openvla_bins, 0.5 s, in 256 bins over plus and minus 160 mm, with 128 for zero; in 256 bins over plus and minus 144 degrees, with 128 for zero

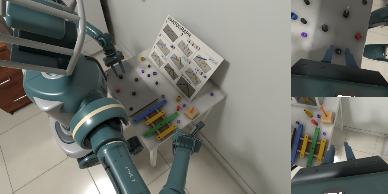R 197 180 825, 29 5 95, 86 41 -29, 31. L -152 -145 1092, 32 78 54, -82 52 -25, 36. Base. Camera 928, -4 -50 -87

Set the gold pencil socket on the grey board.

128 128 128 128 128 128 71 210 151 93 128 130 131 83 128 128 128
